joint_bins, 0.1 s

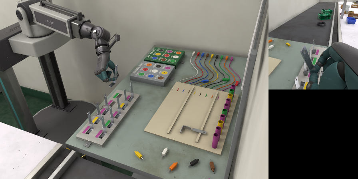R joints 11 85 30 -42 -52 110, 672 -220 926, 59 -4 -80, -4 -100 1, 0, tips 17 41 103, 20 52 102, 7 33 70, -8 29 64, -17 31 57. Torso joints 619. Base. Camera 1191 -974 1517, -41 71 -57, 89 45 -7

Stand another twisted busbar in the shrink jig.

128 128 129 128 128 128 0 128 128 128 128 128 128 128 128 128 128 128 128 128 128 128 128 119 127 128
